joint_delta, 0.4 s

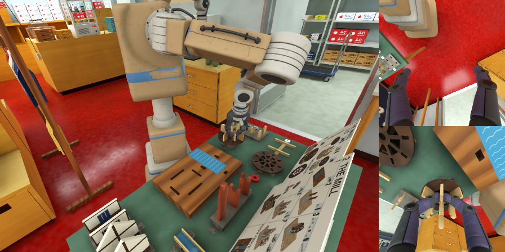R joints 82 49 -117 122 -47 -20 -11, 284 -231 104, 7 25 -97, -96 28 0, 0, tips 0 -10 145, 0 7 146. L joints 142 45 -127 124 -73 30 73, 318 316 363, 0 0 -100, -1 100 0, 126, tips 0 75 146, 0 -74 147. Torso joints 618. Base. Camera -70 -834 597, 20 81 -55, 96 -27 -4

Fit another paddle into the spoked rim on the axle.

R495496500496503497499499t500513494i500481491 B500500500
